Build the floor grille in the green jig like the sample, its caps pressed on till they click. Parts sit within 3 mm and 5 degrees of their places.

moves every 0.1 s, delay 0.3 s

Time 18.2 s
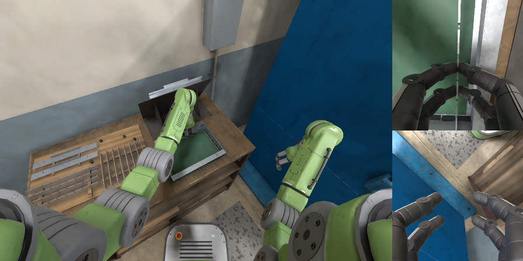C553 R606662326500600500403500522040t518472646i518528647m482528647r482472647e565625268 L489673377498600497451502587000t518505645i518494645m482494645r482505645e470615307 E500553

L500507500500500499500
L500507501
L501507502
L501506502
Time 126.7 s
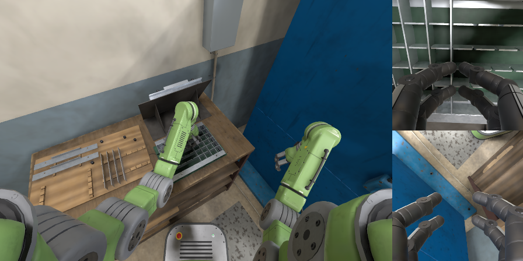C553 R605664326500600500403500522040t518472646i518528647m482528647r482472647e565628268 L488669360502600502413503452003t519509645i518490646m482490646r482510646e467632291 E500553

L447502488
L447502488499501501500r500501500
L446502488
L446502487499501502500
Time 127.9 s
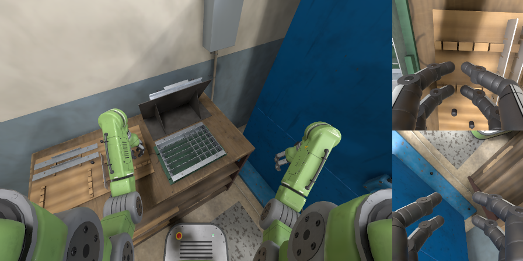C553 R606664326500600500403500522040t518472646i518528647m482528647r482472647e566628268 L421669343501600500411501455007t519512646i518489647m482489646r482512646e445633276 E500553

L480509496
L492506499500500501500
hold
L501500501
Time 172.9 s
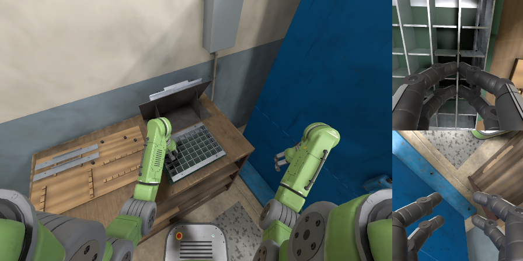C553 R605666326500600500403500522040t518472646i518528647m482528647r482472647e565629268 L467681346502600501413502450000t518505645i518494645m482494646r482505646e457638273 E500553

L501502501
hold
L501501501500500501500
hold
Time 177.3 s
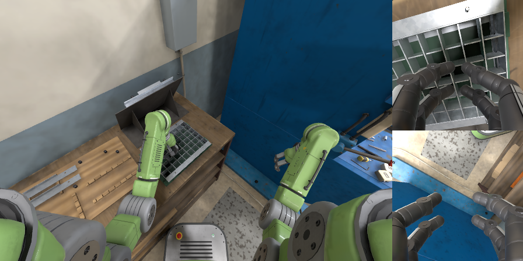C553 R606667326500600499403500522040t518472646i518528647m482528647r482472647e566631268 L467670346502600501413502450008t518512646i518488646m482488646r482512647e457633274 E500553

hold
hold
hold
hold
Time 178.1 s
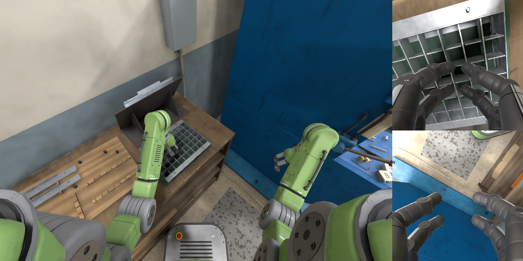C553 R605666326500600499403500522040t518472646i518528647m482528647r482472647e565631268 L465670345502600501413502450008t518512646i518488646m482488646r482512647e456633274 E500553

L451501490499514503500
L450501490499514503500
L449501490499514503500
L449501490499514504500
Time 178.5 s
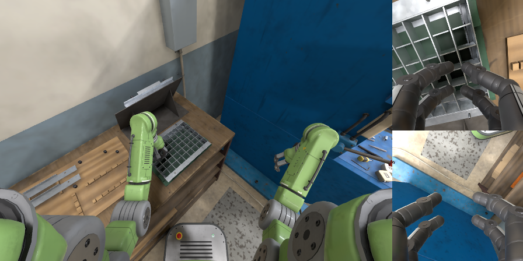C553 R606666326500600500403500522040t518472646i518528647m482528647r482472647e566630268 L446670341500600500407500463009t518512646i518487646m482487646r482512647e452631269 E500553

L449501490499515504500
L449501490499515503500
L449500490500514503500
L449500490500514504500
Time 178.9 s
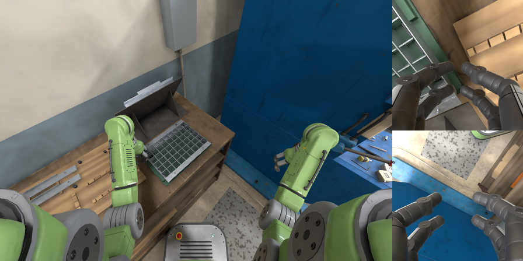C553 R606666326500600500403500522040t518472646i518528647m482528647r482472647e565631268 L423670336497600499401497484009t518512646i518487646m482487646r482512647e448630267 E500553

L449500489500514504500
L449501489500514504500
L449500490500514504500
L449500490500514503500
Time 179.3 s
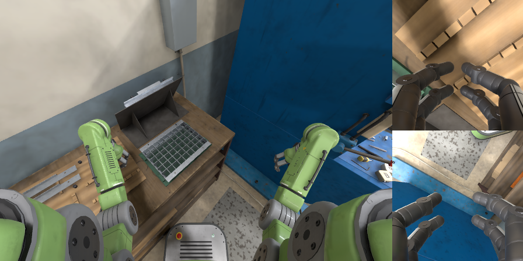C553 R606666326500600500403500522040t518472646i518528647m482528647r482472647e566631268 L401670331494600501400494505009t518512646i518487646m482487646r482512647e443628268 E500553

L448500490500515503500
L449500490501515504500
L449500489501514504500
L449500489501514503500
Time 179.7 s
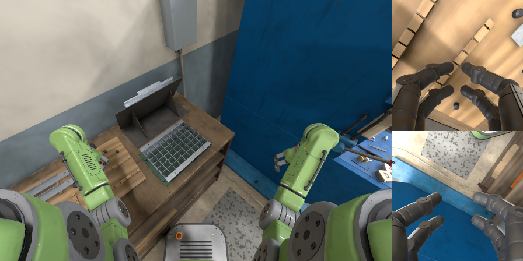C553 R606666326500600500403500522040t518472646i518528647m482528647r482472647e566631268 L381670327491600502403491523009t518512646i518487646m482487646r482512647e435627270 E500553

L448500490501514503500
L448499490502514504500
L449499490502514504500
L449499490502514503500
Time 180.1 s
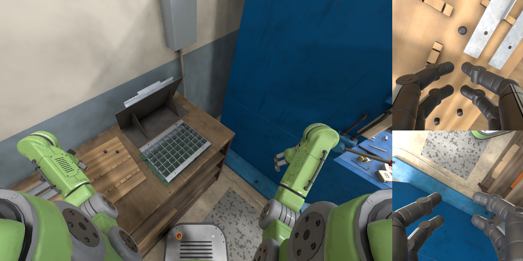C553 R606666326500600500403500522040t518472646i518528647m482528647r482472647e566630268 L356670321488599506412487546009t518512646i518487646m482487646r482512647e424624273 E500553

L448499489502514503500
L449500489502514503500
L453503491502513503500
L459506492501511503500
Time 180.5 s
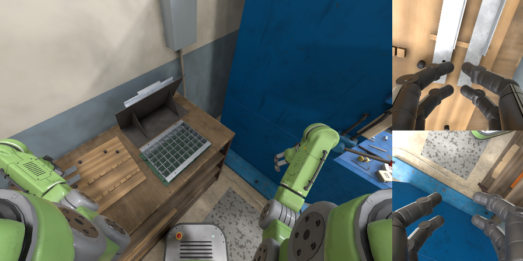C553 R606666326500600500403500522040t518472646i518528647m482528647r482472647e566630268 L333670316487598512424483563009t518512646i518487646m482487646r482512647e410618274 E500553

L472509495501506502500e473482500
L486510498501502502500e484488499
L496507500
hold
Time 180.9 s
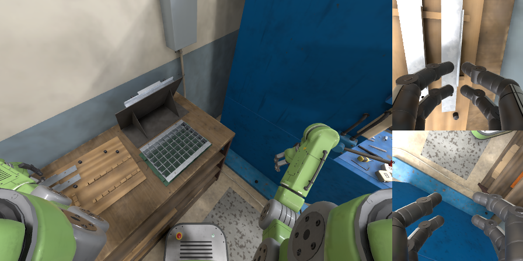C553 R606666326500600500403500522040t518472646i518528647m482528647r482472647e566630268 L316672313488598515435481573009t518512646i518487646m482487646r482512647e396610274 E500553

hold
hold
hold
hold
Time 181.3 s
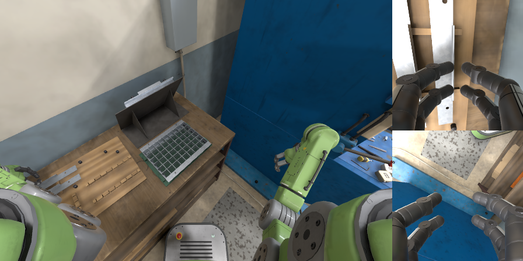C553 R606667326500600500403500522040t518472646i518528647m482528647r482472647e566631268 L314675312487598516435479573009t518512646i518487646m482487646r482512647e395609274 E500553

hold
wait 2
L503508500
L503517500
L502520501
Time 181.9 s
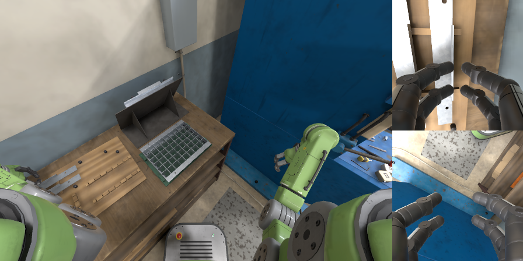C553 R606667326500600500403500522040t518472646i518528647m482528647r482472647e566631268 L314675312486598516435479573009t518512646i518487646m482487646r482512647e395609274 E500553

L501518501
L502513501
L503508500
L502503500
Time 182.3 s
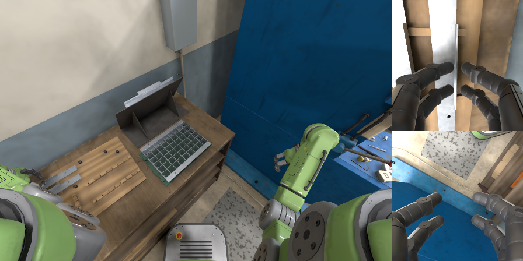C553 R606667326500600500403500522040t518472646i518528647m482528647r482472647e566631268 L314683312486598516435479573009t518512646i518487646m482487646r482512647e395611274 E500553

hold
Li500500501
Lt500498500i500501501m500501501r500497500
Lt500495500i500503501m500503501r500495500
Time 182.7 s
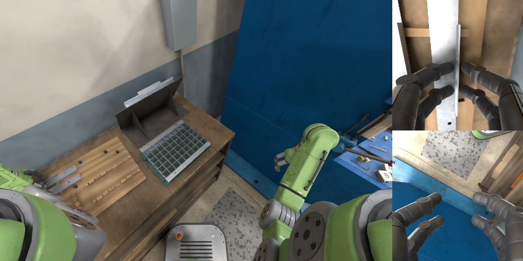C553 R606667326500600500403500522040t518472646i518528647m482528647r482472647e566631268 L314685312486598516435479573008t518512646i518488646m482488646r482512647e394611275 E500553

Li500504500m500504500r500495500
Lt500495500i500504500m500504500r500495500
Lt500501500i500504500m500504500r500499500
Lt500499499i500501500m500501500r500498499
Lt500488494i500516492m500516492r500482491
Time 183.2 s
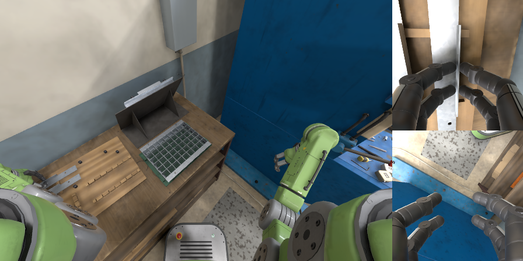C553 R606667326500600500403500522040t518472646i518528647m482528647r482472647e566631268 L314685312486598516435479573001t518508647i518492646m482492646r482509647e394611275 E500553

Lt500475486i500530480m500530480r500466478
Lt500469480i500539470m500539470r500458467
Lr500459468
hold
Lt500472481r500460469
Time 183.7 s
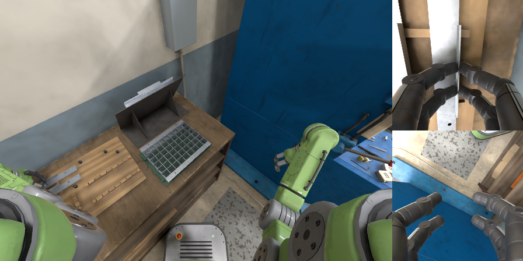C553 R606667326500600500403500522040t518472646i518528647m482528647r482472647e566631268 L314685312486598516435479573000t518506646i518494645m482494645r482506646e394611274 E500553

hold
hold
hold
hold
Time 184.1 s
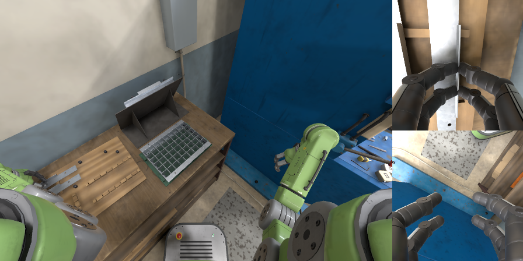C553 R606667326500600500403500522040t518472646i518528647m482528647r482472647e566631268 L314685312486598516435479573000t518506646i518495645m482495645r482506646e394611274 E500553

L503499500
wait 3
L502488501
L503475501499499500500
L511466504
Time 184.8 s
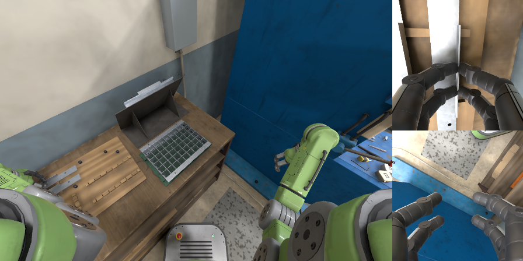C553 R606667326500600500403500522040t518472646i518528647m482528647r482472647e566631268 L314685312486598516435479573000t518506646i518494645m482495645r482506646e395611274 E500553

L521466507499500499500
L534474511499500498500
L545484515498500498500
L552494517498500498500
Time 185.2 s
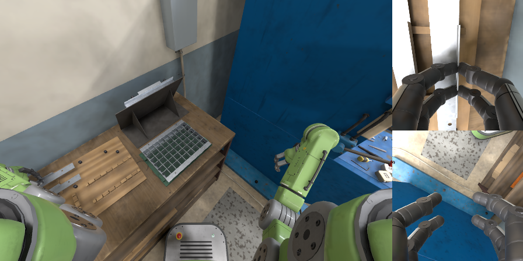C553 R606666326500600500403500522040t518472646i518528647m482528647r482472647e566631268 L318673313486598515435480573000t518505645i518494645m482494645r482506646e400612274 E500553

L553498517498499498500
L554501517498499498500
L554501518498500498500
L555500518498500497500
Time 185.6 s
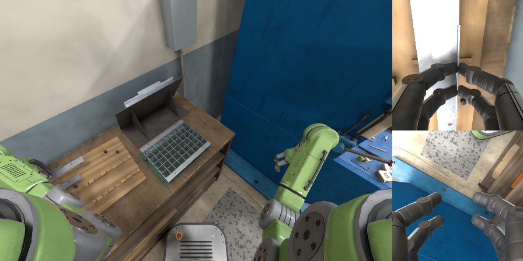C553 R606667326500600499403500522040t518472646i518528647m482528647r482472647e566631268 L336669318488598513434482573000t518505645i518494645m482494645r482505646e413618274 E500553

L555500518498500497500
L555501518498500498500
L554501518498500498500
L554500518498499498500
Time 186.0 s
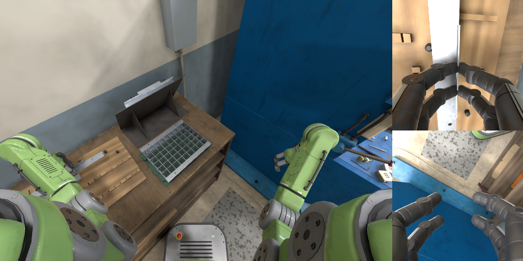C553 R606667326500600499403500522040t518472646i518528647m482528647r482472647e566631268 L358669325490599511433485573000t518505645i518494645m482494645r482505646e427623272 E500553

L554500518498499498500
L554500519498500498500
L553501521498500497500
L552500525
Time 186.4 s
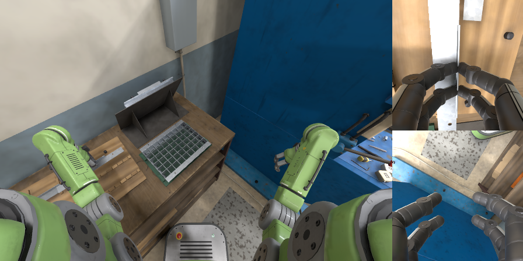C553 R606667326500600499403500522040t518472646i518528647m482528647r482472647e566631268 L384669333491599508432488572000t518505645i518494645m482494645r482505646e437625271 E500553

L550500528499500498500
L548500531498499498500
L546501533498499498500
L544501536499500497500
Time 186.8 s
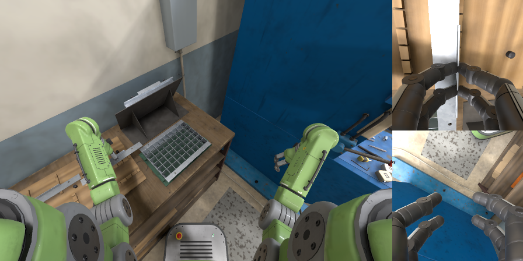C553 R606667326500600500403500522040t518472646i518528647m482528647r482472647e566631268 L406669343494600506431492572000t518505645i518494645m482494645r482505646e443625273 E500553

L542500539499500498500
L540500540499499498500
L539500541499499498500
L539500542499500498500
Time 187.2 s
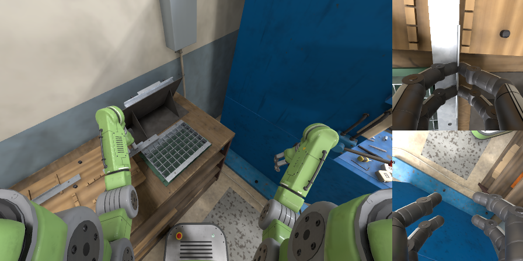C553 R606667326500600500403500522040t518472646i518528647m482528647r482472647e566631268 L423669355496600503431495572000t518505645i518494645m482494645r482505646e446623284 E500553

L538500541499500498500
L536503539
L532506535500500498500
L523510525
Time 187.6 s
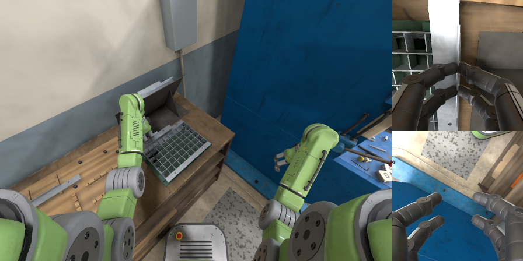C553 R606667326500600500403500522040t518472646i518528647m482528647r482472647e566631268 L441669374498600500430499571000t518505645i518494645m482494645r482505646e450618300 E500553

L513511515
L506508507
hold
hold
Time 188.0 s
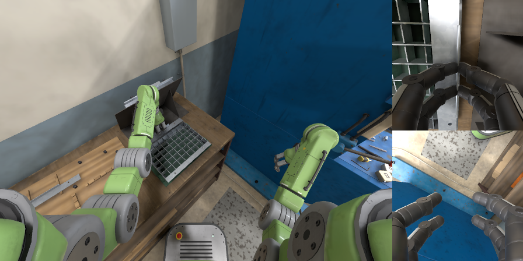C553 R606667325500600499403500522040t518472646i518528647m482528647r482472647e565631267 L451672384500600498430501571000t518505645i518494645m482494645r482505646e453614309 E500553

hold
hold
hold
L500502502
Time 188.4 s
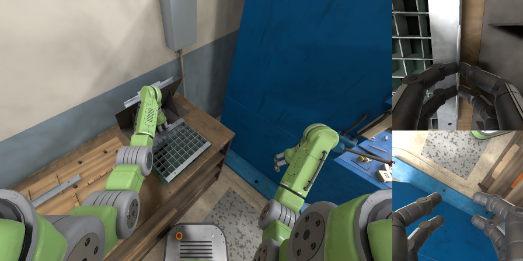C553 R606667326500600500403500522040t518472646i518528647m482528647r482472647e565631268 L452673385500600500430500571000t518505645i518494645m482494645r482505646e453614310 E500553

L499502502
hold
hold
hold
L502501501501500502500
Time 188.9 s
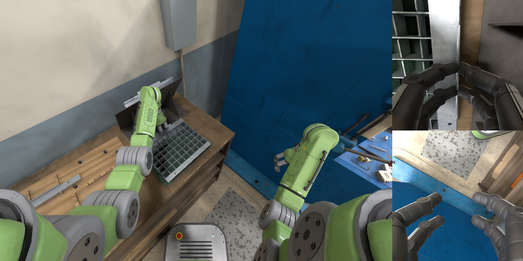C553 R606667325500600500403500522040t518472646i518528647m482528647r482472647e565631268 L451674385500600500430500571000t518505645i518494645m482494645r482505646e453614310 E500553

L503502501504500506500
L503503500506500507500
L502505500
L501506501501500502500
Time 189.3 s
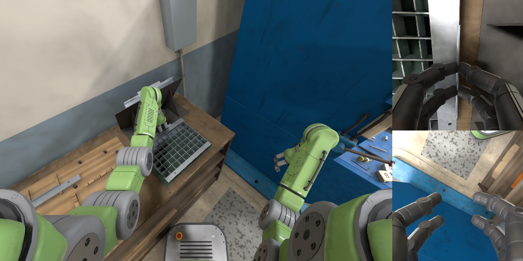C553 R606667325500600499403500522040t518472646i518528647m482528647r482472647e566631268 L452674385495600504430494571000t518505645i518494645m482494645r482505646e455616308 E500553

L500506502
L501506501
L501506501
L501505501
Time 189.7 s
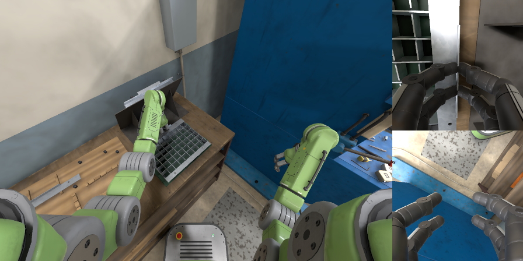C553 R606667326500600500403500522040t518472646i518528647m482528647r482472647e565631268 L451676385492600506430490571000t518505645i518494645m482494645r482505646e455618306 E500553

L501504501
L501504501
L501504501
hold
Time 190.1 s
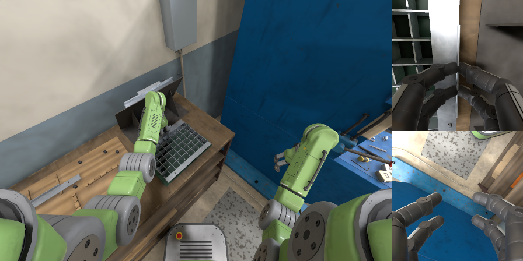C553 R606667325500600500403500522040t518472646i518528647m482528647r482472647e565631268 L451678385492600506430490571000t518505645i518494645m482494645r482505646e455619306 E500553

hold
Lt500476485i500534476m500533477r500465475
Lt500489495i500516492m500516492r500483492
Lt500501500i500500501m500500501r500500501
Lt500501500i500499500m500499500r500501500
Lt500501499i500499499m500499499r500501499
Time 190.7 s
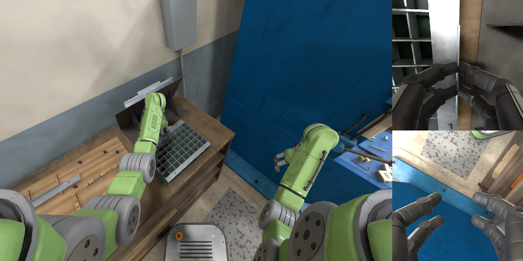C553 R606667326500600500403500522040t518472646i518528647m482528647r482472647e565631268 L451679385492600506430490571000t518506646i518494645m482494645r482506646e455619306 E500553

Lt500501499i500499499m500499499r500501499
Lt500502499i500498499m500498499r500502499
L501497501
L501486501t500501500m500499500
L498480498500497500500t500501501i500499501m500499501r500502501
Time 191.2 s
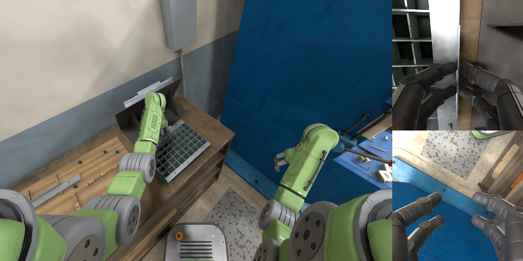C553 R606667326500600500403500522040t518472646i518528647m482528647r482472647e565631268 L451678385492600506430490571001t518509646i518491646m482492645r482509646e455619306 E500553

L491485491499491500500t500502501i500498501m500498501
L483492482499484499500i500498501m500498501r500502501
L475497474499478499500
L468500468499473499500
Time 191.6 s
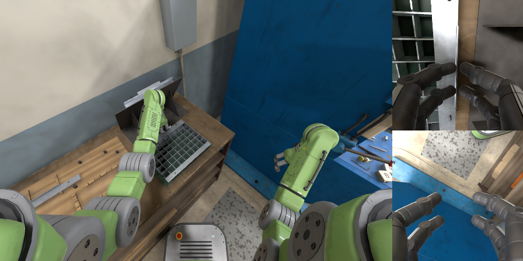C553 R606667326500600500403500522040t518472646i518528647m482528647r482472647e565631268 L450672384492600506428490568005t518510646i518490646m482490645r482511646e455618304 E500553

L465501464499469499500r500501500
L463501462499467500500
L462502461499467500500
L461502461499467499500
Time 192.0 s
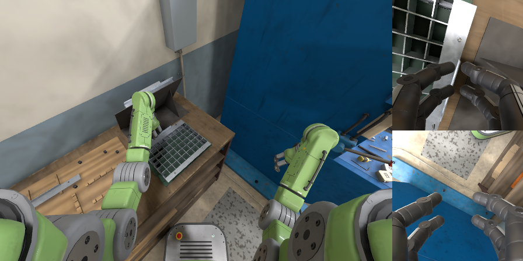C553 R606667326500600499403500522040t518472646i518528647m482528647r482472647e565631268 L438670372493600503408492539007t518512646i518488646m482489646r482512647e450623294 E500553

L460502462499467499500
L459502463499467499500
L457501465499467499500
L455501467499467500500
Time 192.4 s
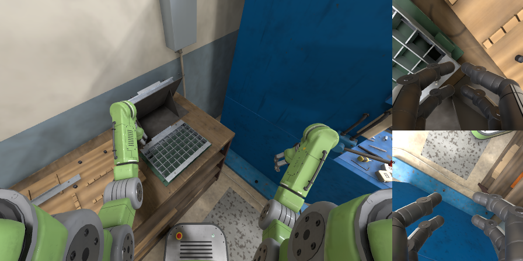C553 R606667326500600500403500522040t518472646i518528647m482528647r482472647e565631268 L422670354494600500401494491008t518512646i518488646m482488646r482512647e445628282 E500553

L454502470499467500500
L453502471499467500500
L452501473500467500500
L450500475500467500500
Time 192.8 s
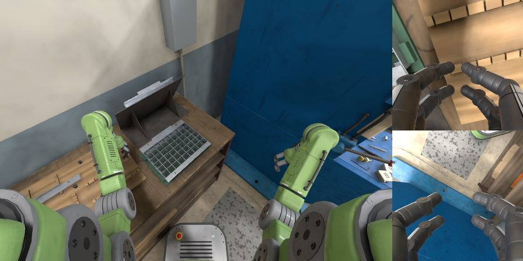C553 R606667326500600500403500522040t518472646i518528647m482528647r482472647e566631268 L403670339496600498416495446008t518512646i518488646m482488646r482512647e439629276 E500553

L450501477500467500500
L450501477500467501500
L451500477501468501500
L451499477501468501500
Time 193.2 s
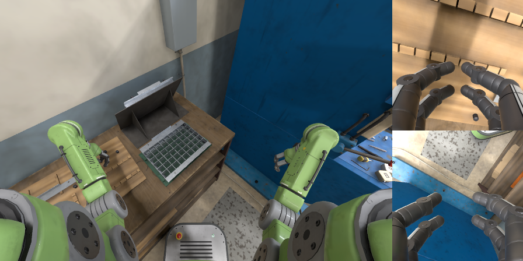C553 R606667326500600500403500522040t518472646i518528647m482528647r482472647e566631268 L378671326499600497458497409008t518512646i518488646m482488646r482512647e430629275 E500553

L450499477501468501500
L451500477501468501500
L451500477500468501500
L453500478500469502500
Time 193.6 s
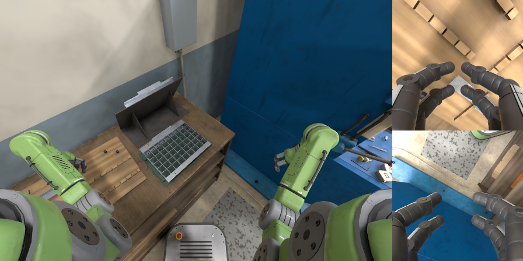C553 R606667326500600500403500522040t518472646i518528647m482528647r482472647e566631268 L359670317501600498500498400008t518512646i518488646m482488646r482512647e418628275 E500553

L457500480501471502500
L464501483501475502500
L472503487500481502500
L479506491500488502500
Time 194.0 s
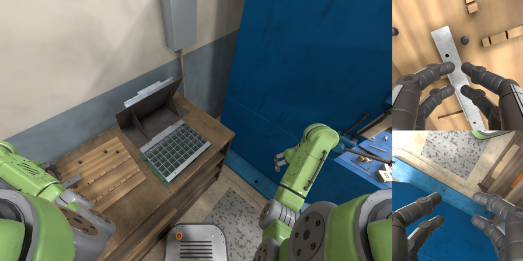C553 R606667326500600500403500522040t518472646i518528647m482528647r482472647e566631268 L338671307501600499546499411008t518512646i518488646m482488646r482512647e405623274 E500553

L486510494500495501500
L491511497500499501500
L497506499
hold
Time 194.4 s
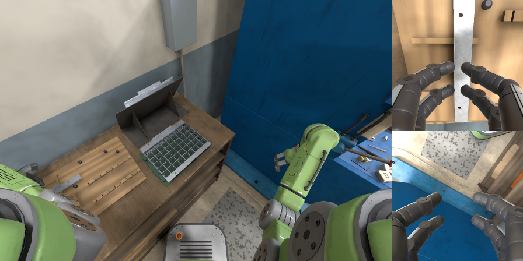C553 R606667326500600500403500522040t518472646i518528647m482528647r482472647e566631268 L325674301501600499567499425008t518512646i518488646m482488646r482512647e397618273 E500553

hold
hold
hold
hold
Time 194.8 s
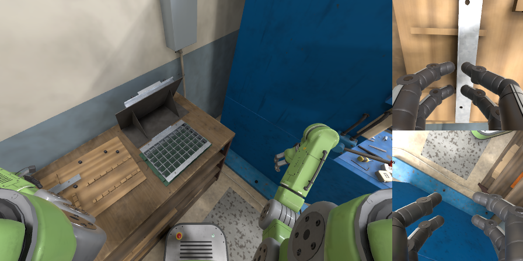C553 R606667326500600500403500522040t518472646i518528647m482528647r482472647e566631268 L324675301500600500567500425008t518512646i518488646m482488646r482512647e397618273 E500553

L502499500
hold
hold
L501508501
L501517500
